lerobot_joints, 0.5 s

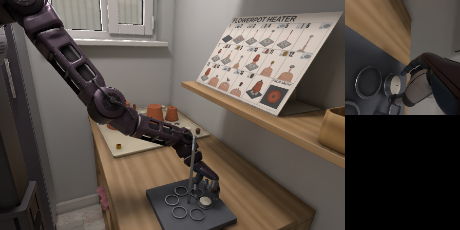R joints -26 27 71 43 -15 -53 48, -151 -612 829, -43 21 -88, -45 -89 0, 29, tips 13 10 105, 13 67 105, 5 37 55, -9 35 48, -18 35 44. Torso joints 851. Base. Camera -616 -311 1319, 87 -32 -37, -33 -94 5
{"j1.pos": -25.7, "j2.pos": 27.2, "j3.pos": 71.1, "j4.pos": 43.1, "j5.pos": -15.3, "j6.pos": -53.5, "j7.pos": 48.0, "grip.pos": 36, "thumb_x.pos": 13.0, "thumb_y.pos": 10.2, "thumb_z.pos": 104.8, "index_x.pos": 12.7, "index_y.pos": 67.1, "index_z.pos": 105.3, "middle_x.pos": 5.2, "middle_y.pos": 36.6, "middle_z.pos": 55.2, "ring_x.pos": -8.6, "ring_y.pos": 35.3, "ring_z.pos": 48.3, "little_x.pos": -18.4, "little_y.pos": 34.9, "little_z.pos": 43.6, "t1.pos": 851.4, "forward.pos": 0.0, "left.pos": 0.0, "turn_left.pos": 0.0}

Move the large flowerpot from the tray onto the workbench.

{"j1.pos": -27.3, "j2.pos": 25.2, "j3.pos": 72.0, "j4.pos": 49.8, "j5.pos": -13.8, "j6.pos": -57.5, "j7.pos": 45.9, "grip.pos": 37, "thumb_x.pos": 13.2, "thumb_y.pos": 10.1, "thumb_z.pos": 104.7, "index_x.pos": 12.7, "index_y.pos": 68.1, "index_z.pos": 105.3, "middle_x.pos": 5.2, "middle_y.pos": 36.4, "middle_z.pos": 61.8, "ring_x.pos": -8.6, "ring_y.pos": 33.5, "ring_z.pos": 54.3, "little_x.pos": -18.3, "little_y.pos": 33.8, "little_z.pos": 48.1, "t1.pos": 851.4, "forward.pos": 0.2, "left.pos": 0.0, "turn_left.pos": 0.0}
